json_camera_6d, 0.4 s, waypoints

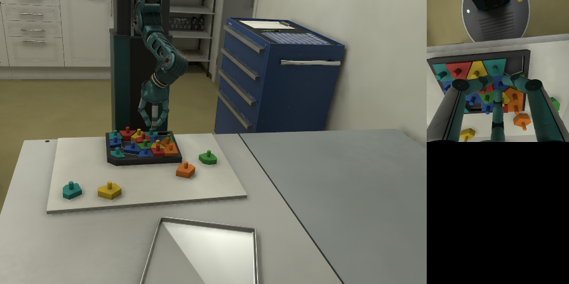R -213 -66 1385, -10 88 46, 94 24 -25, 20, tips 0 -18 152, 16 9 152, -16 9 152. Base. Camera 691, 10 -88 -46
{"arm": {"position": [-0.213, -0.066, 1.385], "rotation": [0.334, -0.403, 0.852, 0.937, 0.242, -0.252], "gripper": 0.020, "thumb": [0.000, -0.018, 0.152], "index": [0.016, 0.009, 0.152], "middle": [-0.016, 0.009, 0.152]}, "base": [0.000, 0.000, 0.000]}

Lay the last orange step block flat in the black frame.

{"arm": {"position": [-0.127, -0.004, 1.276], "rotation": [-0.123, -0.472, 0.873, 0.987, 0.033, 0.157], "gripper": 0.022, "thumb": [0.000, -0.018, 0.152], "index": [0.017, 0.010, 0.153], "middle": [-0.016, 0.009, 0.152]}, "base": [0.000, 0.000, 0.000]}
